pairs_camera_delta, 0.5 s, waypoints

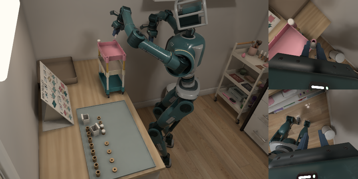R 131 -377 1724, -8 79 61, -25 -61 75, 34. L -140 -415 1560, -39 51 77, 65 -44 62, 22. Base. Camera 1049, 7 -79 -61

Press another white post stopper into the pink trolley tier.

R: position x=+0 y=+0 z=+0 | L: position x=+2 y=+6 z=+10 rotation rx=+0.3 ry=+1.0 rz=+0.9 grip=-22 | base forward=+0 left=+0 turn_left=+0.0
